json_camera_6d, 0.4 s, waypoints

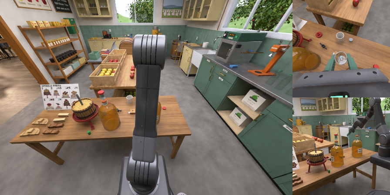R -60 -67 875, -33 27 91, 86 -32 40, 36. Base. Camera 843, 0 -78 -62
{"arm": {"position": [-0.060, -0.067, 0.875], "rotation": [-0.399, -0.909, 0.123, 0.856, -0.321, 0.405], "gripper": 0.036}, "base": [0.000, 0.000, 0.000]}

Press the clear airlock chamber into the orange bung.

{"arm": {"position": [0.036, -0.113, 0.778], "rotation": [-0.331, -0.931, 0.151, 0.903, -0.266, 0.338], "gripper": 0.000}, "base": [0.000, 0.000, 0.000]}
